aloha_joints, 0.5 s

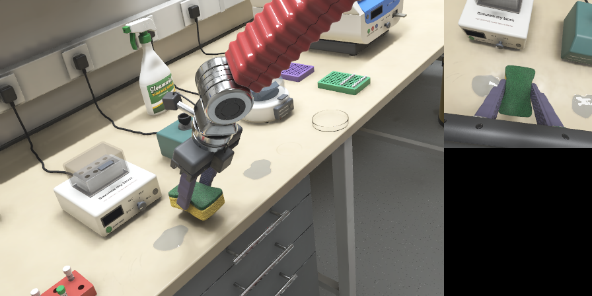R joints -79 34 96 -30 29 55, 221 675 56, 32 35 -88, 74 -67 0, 51. Camera -499 555 581, 85 6 -52, -3 -99 -17
[-1.376, 0.602, 1.668, -0.531, 0.503, 0.958, 0.40]

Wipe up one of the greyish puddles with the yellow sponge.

[-1.492, 0.735, 1.435, -0.445, 0.577, 0.841, 0.39]
